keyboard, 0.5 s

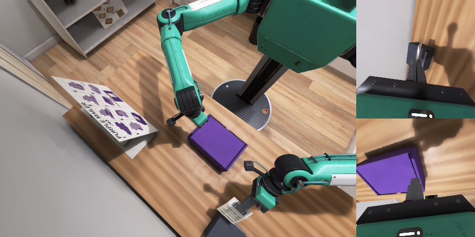R 79 666 231, 24 97 -4, -63 19 76, 0. L 214 616 -91, -48 70 -53, 47 72 52, 0. Base. Camera 1628, -1 94 35, 100 1 0

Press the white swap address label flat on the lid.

R> f1 s12 k2 q10 l1 L> a17 r1 w119 e1
